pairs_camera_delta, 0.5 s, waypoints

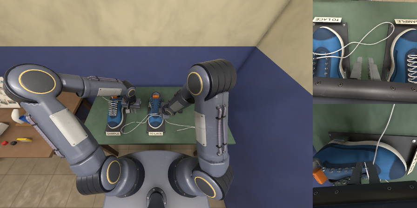R 37 65 784, -23 20 95, 2 98 -21, 14. L -154 49 718, -2 57 82, -100 -6 2, 13. Base. Head 0 54. Camera 804, 0 -59 -81

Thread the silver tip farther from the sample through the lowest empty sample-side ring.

R: position x=-3 y=+4 z=+19 rotation rx=-0.2 ry=-1.3 rz=-1.0 grip=-14 | L: position x=+17 y=+1 z=+6 rotation rx=+11.6 ry=+13.8 rz=+38.6
